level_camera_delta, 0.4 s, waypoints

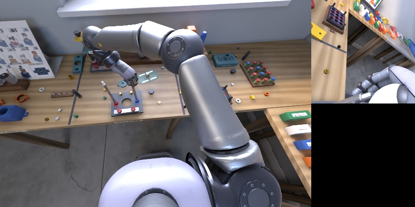R -104 428 321, 0 100 1, 85 1 -52, 3, tips 12 31 104, 20 48 105, 5 46 104, -9 36 47. Base. Head -6 63. Camera 616, 0 89 45, 100 0 0

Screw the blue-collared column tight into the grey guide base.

R501501500499629500497t505515495i499493497m500495497r500500500 B500500500 E500499
